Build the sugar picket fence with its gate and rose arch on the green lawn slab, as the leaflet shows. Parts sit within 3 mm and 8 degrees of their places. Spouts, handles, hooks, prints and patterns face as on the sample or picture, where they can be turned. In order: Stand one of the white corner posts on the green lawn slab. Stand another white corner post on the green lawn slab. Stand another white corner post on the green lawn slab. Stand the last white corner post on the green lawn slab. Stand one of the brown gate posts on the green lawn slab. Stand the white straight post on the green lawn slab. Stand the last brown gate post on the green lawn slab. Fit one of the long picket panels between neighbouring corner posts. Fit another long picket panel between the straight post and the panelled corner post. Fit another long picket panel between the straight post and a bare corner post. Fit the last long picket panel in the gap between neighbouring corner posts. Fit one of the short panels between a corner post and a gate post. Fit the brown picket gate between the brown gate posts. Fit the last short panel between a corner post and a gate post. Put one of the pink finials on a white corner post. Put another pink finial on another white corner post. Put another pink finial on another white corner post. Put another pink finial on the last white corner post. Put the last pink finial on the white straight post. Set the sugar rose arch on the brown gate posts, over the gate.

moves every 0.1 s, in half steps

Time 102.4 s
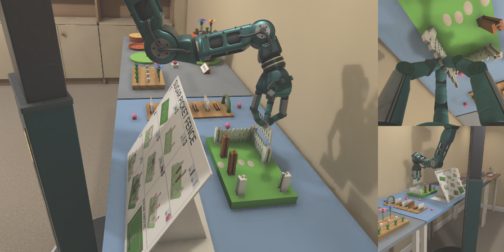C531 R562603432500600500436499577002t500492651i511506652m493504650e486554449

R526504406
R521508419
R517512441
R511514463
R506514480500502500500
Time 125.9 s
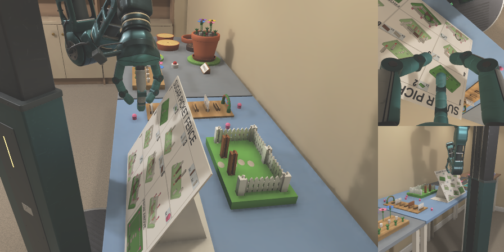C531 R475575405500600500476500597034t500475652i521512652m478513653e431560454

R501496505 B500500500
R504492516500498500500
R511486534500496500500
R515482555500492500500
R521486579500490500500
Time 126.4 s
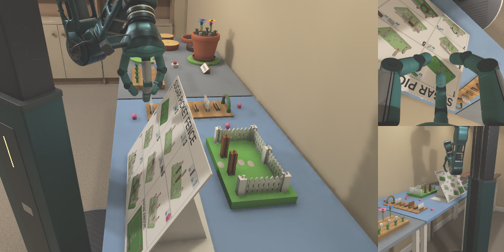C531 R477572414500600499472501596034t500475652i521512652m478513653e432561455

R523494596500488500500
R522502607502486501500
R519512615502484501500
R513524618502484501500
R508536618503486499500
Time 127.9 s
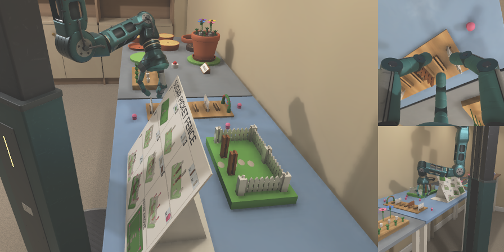C531 R474613499500600499438501579034t500475652i521512652m478513653e420562464

R477548565
R482536543502494501500
R492522523
R497512510
hold
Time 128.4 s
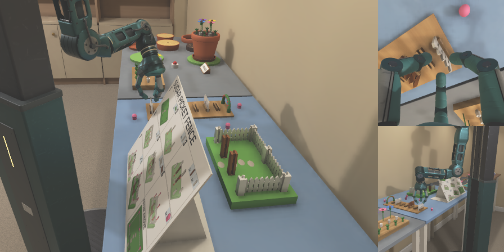C531 R470621510500600499435500576034t500475652i521512652m478513653e423562468

hold
hold
R500510500t500505500i497498500m505497500
R498520499503500499500
R499524502t500505500i496498500m505497500
R498524499t500505500i496498500m505497500
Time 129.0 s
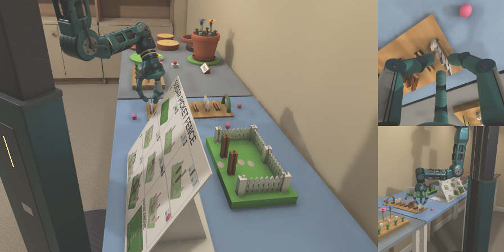C531 R470625510500600501435499576025t500479652i519511652m482510653e423562468

R499518502t500505500i496498500m505497500
R500510500t500505500i496498500m505497500
R502504501t500505500i496498500m505497499
Rt500505500i496498500m505497499
Rt500504500i496498500m503498500
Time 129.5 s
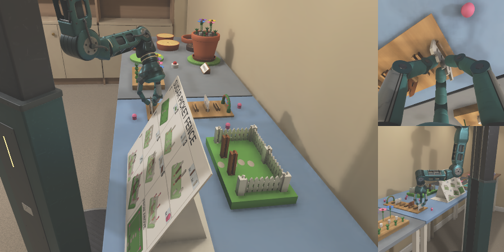C531 R470627510500600501435499576011t500487652i513508652m489506652e423562468

Rt500503500i496498500
R500494500t500503499i496498498m504498498
R500488500t500508495i490494493m511494493
R502472497t500511493i485492490m515491490
R508456493t500508495i488493492m511493492
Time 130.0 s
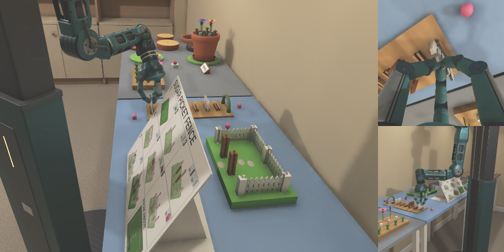C531 R470626510500600501435499576003t500491651i511506651m493504651e423562468

R523438481t500509495i485491491m513493492
R537424468t500511494i483490489m515492490
R554416450t500512494i482489489m515491490
R568416438
R578424425t500511494
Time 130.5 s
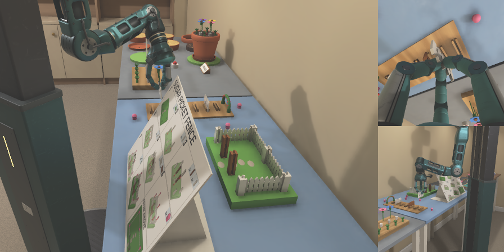C531 R481605500500600501435499576001t500493651i510506651m494504650e424562467

R580436417i483490489
R580454412t500509495i484491490m513493491
R579470411498502499500i485491491m513493492
R575486409t500508496m512494493
R572496407i486492492m512494493
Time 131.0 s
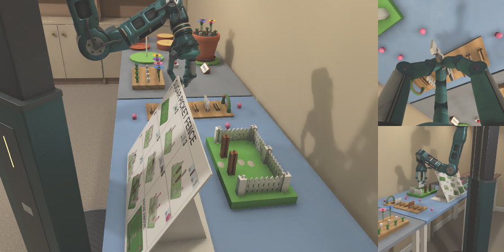C531 R502594477500600501435499576001t500492651i510506651m494504651e433561468

R568500405m511494493
R566500404t500507496i487492492m511495493
R563502402i487493492m510495494
R560502399i488493493m510495495
R556502398t500506497m509496495
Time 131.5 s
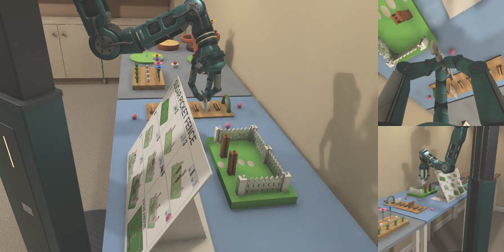C531 R519594451500600501435499576002t500492651i511506652m494504651e445558463

R554500397498502499500m510496494
R551500395m509496494
R547500393i489494494m509496495
R544502391m509496495
R540504394m509496495
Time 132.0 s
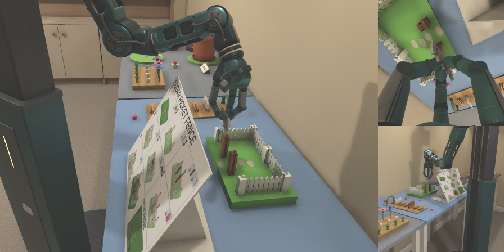C531 R531594426499600501436499577002t500492651i511506652m494504651e459552453

R534512404t500505497m509496495
R527520416m509497495
R520528438m509497495
R512528459i488493493m509497495
R506522481t500506497m510496495
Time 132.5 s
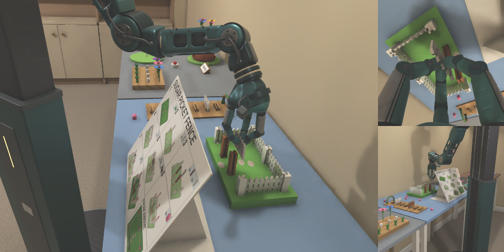C531 R538599403500600501436499577002t500492651i511506652m493504651e467545443

R502514492t500507497i487493492m510496494
Rm510496494
R499502502m510496494
Rt500506497i488493493m509496495
Rt500505497i489494493m509497495
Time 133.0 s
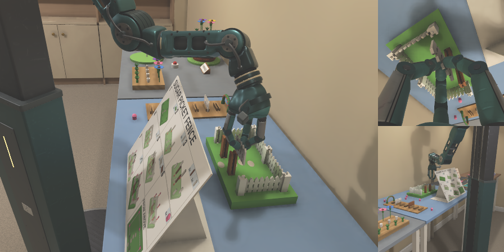C531 R539601402500600500436500577002t500492651i511506652m494504651e467545442

R500502500i490494494m508498496
R502508501498500503500m508498496
R502514501496500507500i489494494m508498496
R503512499496500507500i488493493m509497495
R503510499497500505500m509497495
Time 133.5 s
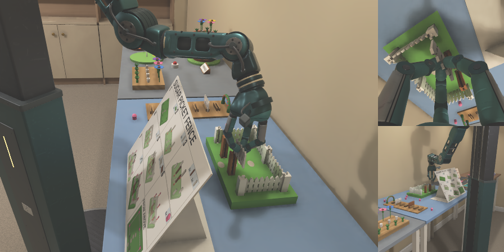C531 R539604402496600498436499577002t500492651i511506652m494504651e469543442

R502510501m510497495
R499512502t501506497m510497495
R499514502m510497495
R499520502m510497495
R499518502m510497495
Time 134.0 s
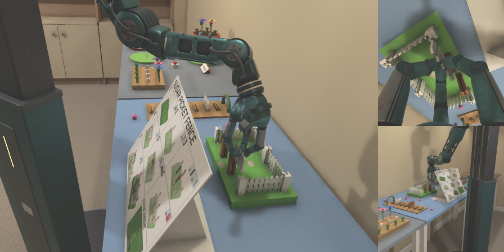C531 R539608403495600498436499577002t500492651i511506652m494504651e469543442

R500516500t501506497m509497495
R500516500m509497495
R500516500t501505497m509498495
R500520500t501505497m509498495
R500524500t501505497m509498495
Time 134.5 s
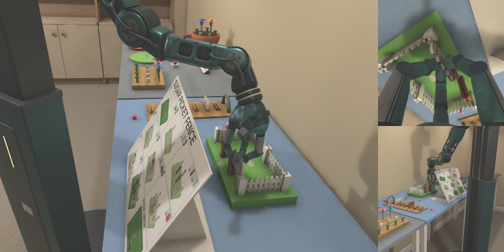C531 R539613403495600498436499577002t500492651i511506652m494504651e470542442

R500532500t501506497m510497494
R500536500t501507497i486492492m511497494
R502534501t501507496i486491491m512496493
R502528501t501507496m512496493
R500522500i487492492m511497494
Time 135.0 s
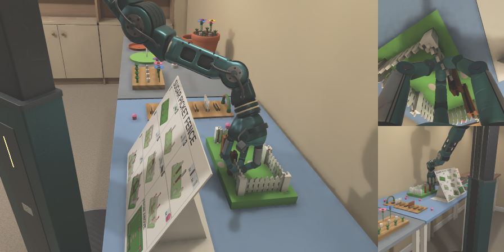C531 R539621403495600498436498577002t500492651i511506651m494504651e473539441

R500516500t501506497i486492492m511497494
R500510500i486491491m512497493
R500506500t501507497m512497494
Rt501507496m511497493
Rt501507497m511497494
Rt501507497i487492492m511497494
Rt501506497m511497495
Rt501505497i490494494m508498496
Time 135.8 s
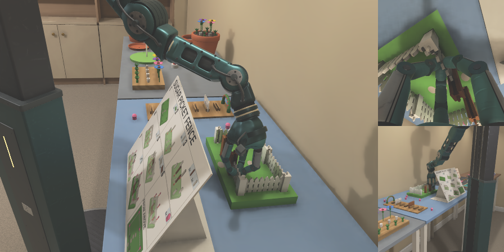C531 R539623403496600498436499577002t500492651i511506651m494504651e475537440

Rt500502499i496498498m503499498
Rt500499500i501500500m500500499
Rt500499500m499501500
R499500502t500498500i501501500m498501500
R499494502t500497500i501501500m498501500
R500486500t500492500i505503499m494504500
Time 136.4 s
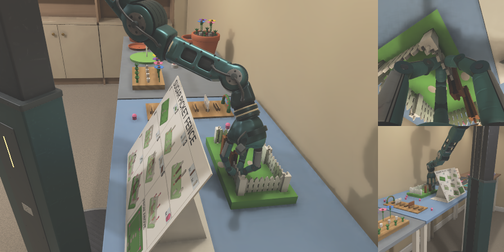C531 R539622403495600498436499577008t500489651i513508652m491505650e474538441

R498468499t500488501i510506500m489506501
R499452502i508504501m490506502
R497440512t500494501i504502501
R497436526502500501500
R494444550t500499500
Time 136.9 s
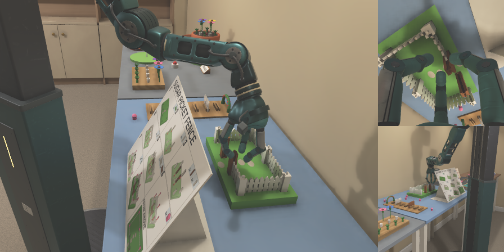C531 R539608406496600498436499577029t500478652i521512652m481511652e469543444

R491454571504500500500t500499500m499501500
R488474593504500500500
R483488606504500500500
R479496613504500500500
R475498612506500501500
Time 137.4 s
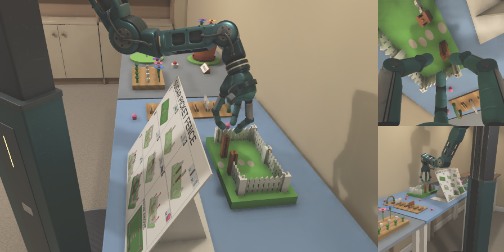C531 R534603432496600502436496577030t500477652i521512652m480512652e461550455

R469500614506500501500
R468502613507500500500
R464502611
R461500609504500500500
R457500607506498501500
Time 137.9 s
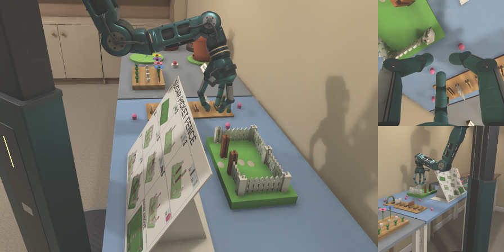C531 R525603462497600506436494577030t500477652i521512652m480512652e452555465

R453500607507498500500
R449500605507500500500
R444502602506500501500
R442506601506500501500
R441512600506500501500
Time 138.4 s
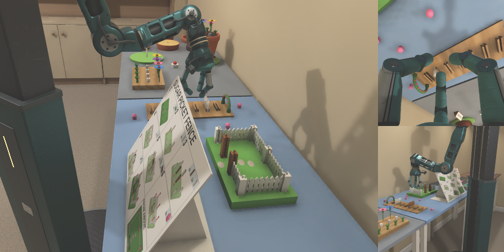C531 R511604489497599511436490576030t500477652i521512652m480512652e442558471

R436526595506500501500
R436538592
R437550582504500500500
R446556570505500499500
R457554551504498500500
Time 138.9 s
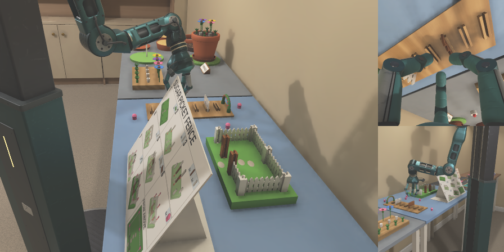C531 R496614509498599514436488576030t500477652i521512652m480512652e434560474

R471544534
R486530517503500502500
R496518507
hold
hold
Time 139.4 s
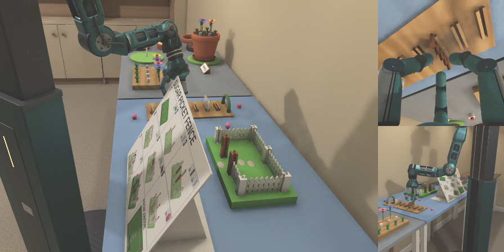C531 R492622514497599515435486575030t500477652i521512652m480512652e433560475

R500500500
hold
Rt500502500i498499500m502499500
R500508500t500505500i496498500m504498500
R499518502499498497500
R499524502t500505500i496498500m504498500
R498526499t500505500i496498500m504498500
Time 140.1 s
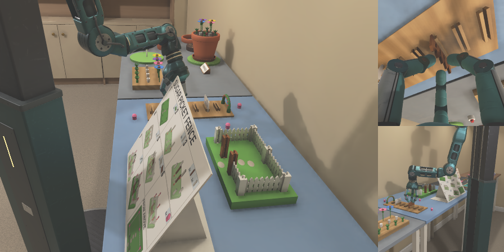C531 R492624514498599515435487574022t500481652i517510652m483510652e433560475

R500518500t500505500i496498500m504498500
R500510500t500505500i496498500m504498500
Rt500505500i496498500m504498500
Rt500503500i496498500m504498500
R500496500t500502499i498499499m502499499
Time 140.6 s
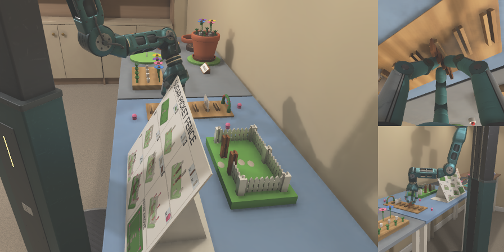C531 R492627514498599515434487574009t500489653i512507653m489506653e433560475

R500488500t500507497i491495495m509495495
R502472497t500512493i484491490m515491490
R503458490t500512493i484491489m515491490
R512440475t500510494i484491490m512493492
R519428458t500509495
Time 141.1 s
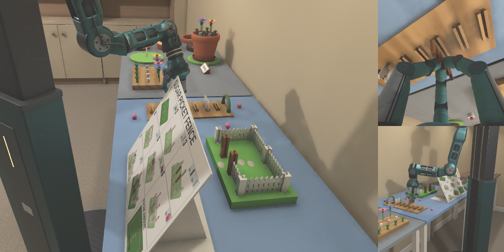C531 R493619512498599515435487574001t500493650i510506651m493504650e432560474

R529422438t500510495i483490490m513493492
R537424420i483490489
R544434408499502502500
R549446399
R549464394i484491491m512494493
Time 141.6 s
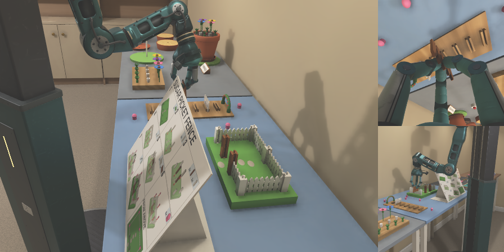C531 R502602493497599516435486575001t500493651i510506651m493504650e435560470

R549480394t500509495i485491491m511494493
R549490394
R549496394t500508496i486492492m510495494
R549500394498502499500
R549500394t500507496i487492492m509495495
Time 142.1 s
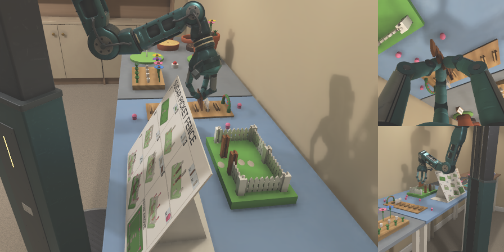C531 R516598463497599516436486575002t500492651i511506652m493504650e444558464

R551500395m509496495
R550500397m508496495
R548500396i488493492
R546500400i488493493
R542502411498502499500m509496495
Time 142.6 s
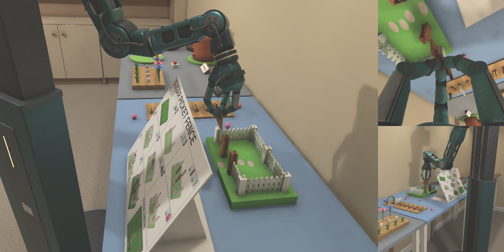C531 R529598435497599516436486575002t500492651i511506652m493504650e456553454

R536506426i486492492m509496495
R525512445
R516516463
R508514482
R504508493
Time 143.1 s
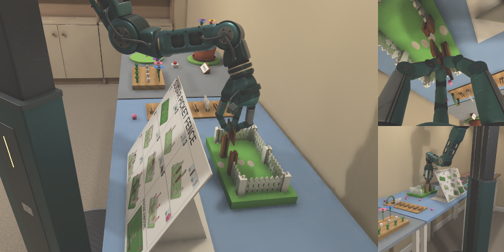C531 R535601422497599515436486576002t500492651i511506652m493504650e463548448

R500504500
hold
hold
Rm509496495
Rm509496495
R501506503495500504500m509496495
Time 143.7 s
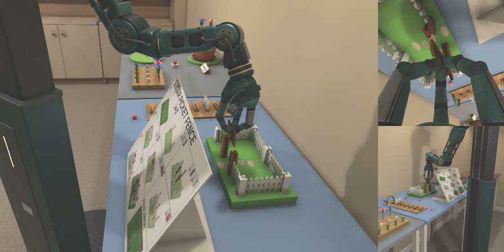C531 R535602422497599515436487576002t500492651i511506652m493504650e463548448

R504512505488500509500m509496495
R504512505488500509500m509496495
R502510504492500507500m509496495
R502508501m509496495
R500506500m509496495
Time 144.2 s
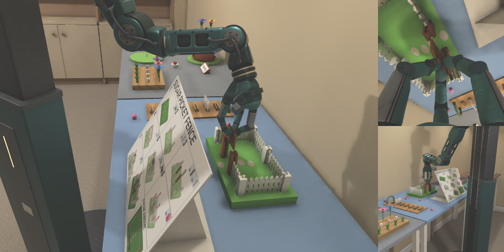C531 R536605423491599507437489577002t500492651i511506652m493504650e466547450

R498504499m509496495
R499504502m510496495
R499506502503500499500m510496495
R500512500504500500500m510497495
R499518497506500501500m509497495
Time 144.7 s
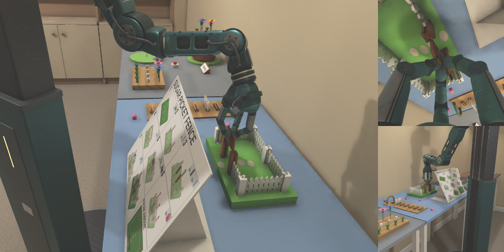C531 R536606423492599509437488577002t500492651i511506652m493504650e466547449

R500524496506500501500i487492492m509497495
R500530496504500500500t501506497m509497495
R501536498m509497495
R500540500i487492492m509497495
R499540502m509497495
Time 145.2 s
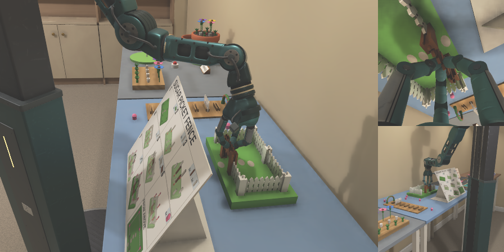C531 R536615422491599512437485576002t500492651i511506652m493504650e468545448

R499536502m509497495
R500530500t501506497i488492493m509498496
R500524500t501506497m509498496
R500518500t501506497m508498496
R500512500t501506497m508498496
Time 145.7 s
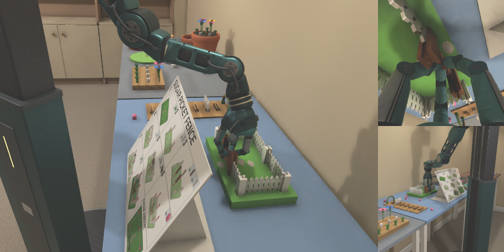C531 R536623422491599512437485576002t500492651i511506652m493504651e469544447

R500506500t501506497m508498496
Rt501505497i488493493m508498496
Rt501505497m508498496
Rt501505497m508498496
Ri488492493m508498496
Rt501505498i490494495m506498497
Rt500502499i497498498m502499499
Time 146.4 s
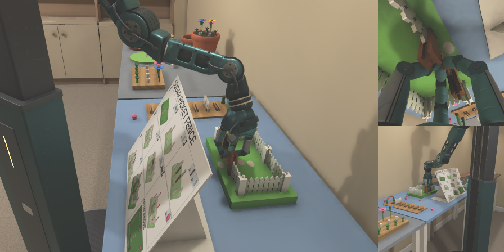C531 R536623422491599512437485576002t500492651i511506652m493504650e469544447

Rt500499500i501500500m499500500
R500500500t500498500i501501500m499501500
Rt500498500i501501500m498501500
R500494500t500497500i501501500m498501500
R499486502t500493500i505503499m494504500
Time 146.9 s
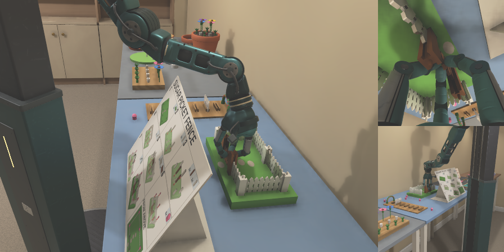C531 R536623422491599512437485576006t500490651i513507652m492505651e469544447

R499470502t500487501i510506500m488507501
R498452503t500488501i509505500
R498440511i505503501m491505502
R497436526t500496500
R495444548502498501500t500498500
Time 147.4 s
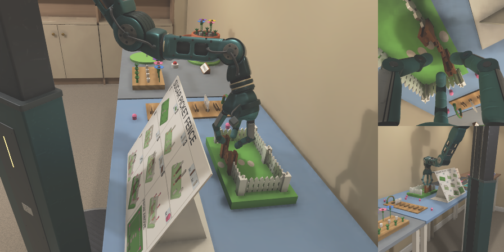C531 R536610425492599512437485576032t500476652i522513652m479512652e466547450

R492456569503500499500
R491472592
R488488606501500498500
R487496615
R486498617503498499500
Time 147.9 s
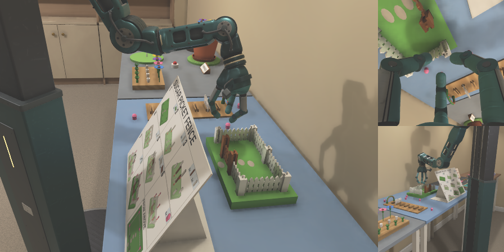C531 R533603449493599513437486576034t500475652i522513653m478512652e460551460

R487500619503498499500
R488502618501500498500
R487502619502500497500
R487500619
R487504619503500499500
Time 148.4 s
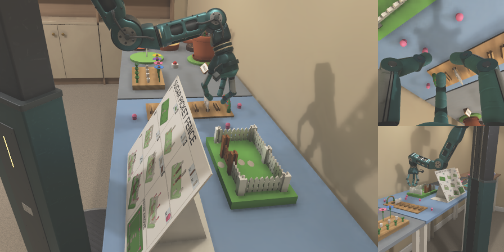C531 R529604480495599514436486576034t500475652i522513653m478512652e457553471

R489510620503500499500
R488526618503500499500
R488538613502498497500
R490550602
R490554586
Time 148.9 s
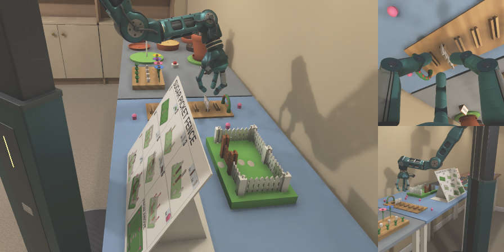C531 R527610507497599514435487575034t500475652i522513653m478512652e459550484

R493552565503500499500
R496544544
R497530521
R499516509
hold
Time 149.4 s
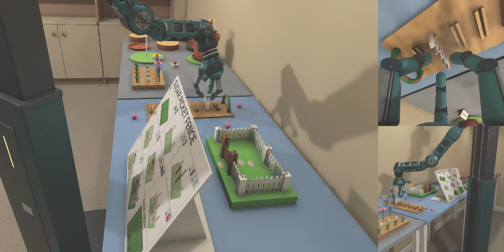C531 R525621520497599515435486575034t500475652i522513653m478512652e462546490

R500500500
hold
hold
R500510500t500502500i497498500m502499500
R501520498t500504500i495497500m504497500
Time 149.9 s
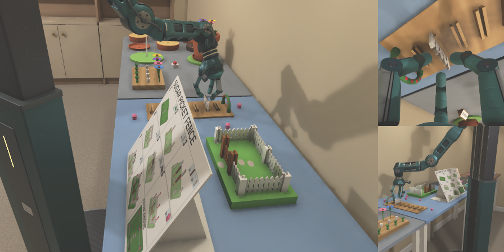C531 R525622520497599516435486575033t500475652i521512653m478512653e462546490

R503526499
R501524498t500504500i495497500m504497500
R500518500t500504500i495497500m505497500
R500510500t500504500i495497500
Rt500504501i495497500m505497500
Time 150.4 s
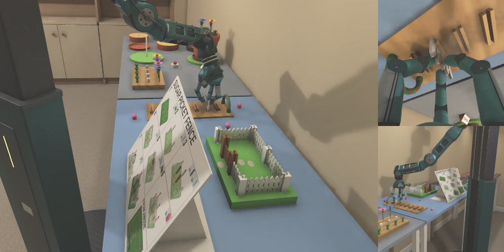C531 R525627520497599516435486575018t500481652i514508653m485509653e464544491

R500502500t500504501i495497500m505497500
Rt500505500m505497500
R500498500t500506500
R500494500t500504498i494496497m506497497
R500488500t500509495i486492492m512493492
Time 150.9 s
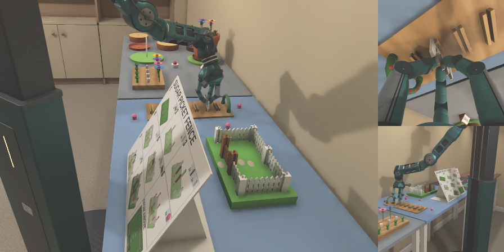C531 R525627520497599516435486575008t500488653i511506653m490506653e464544491

R500474496t500510493i484490489m514492490
R500456488t500507496i486492491m511493493
R503440471t500506496i485491490m511494493
R504430454t500508495i481489487m514492491
R504426429500500500500t500509495i480488486m515492490
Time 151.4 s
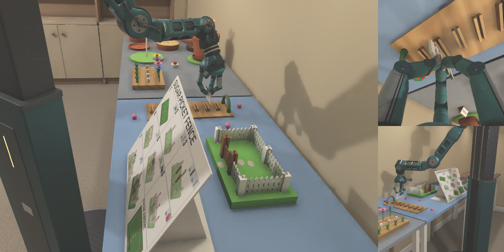C531 R526615515497599516435486575002t500491650i510506652m493504650e459549486

R506430409
R508442394t500509495
R511454384
R510474381500502500500
R510488381
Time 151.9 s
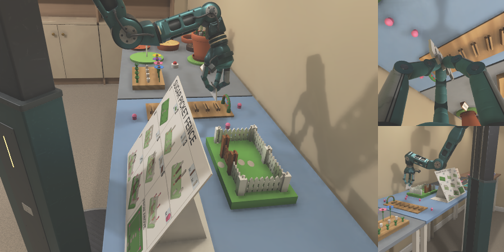C531 R528601487498599516435486575002t500492650i510506652m494504650e456553473

R509496383
R510498381
R509500383497502501500
R511500389
R508500401
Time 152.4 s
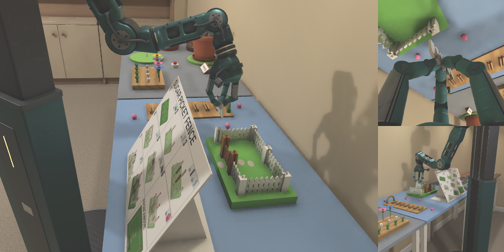C531 R530600459497599516436486576002t500492650i510506652m494504650e456554462

R507502416
R505504438
R502504460i479488485m515493490
R502504480
R502502492m515493490
